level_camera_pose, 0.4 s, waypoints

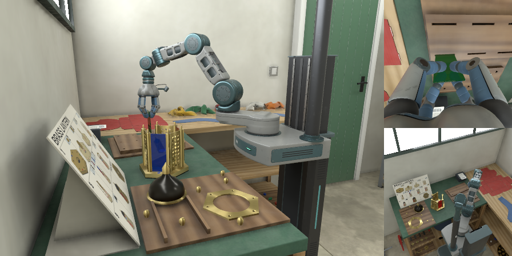R -228 267 1395, -2 99 -12, -40 -12 -91, 16, tips 0 -18 157, 18 0 157, 0 18 157, -18 0 158. Base. Camera 394, 0 24 97, 100 1 0
R443567599498599488460488409016t500500500i500500500m500500500r500500500 B500500500

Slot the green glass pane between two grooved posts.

R443567599498599488460488409000t500508500i492500500m500492500r509500500
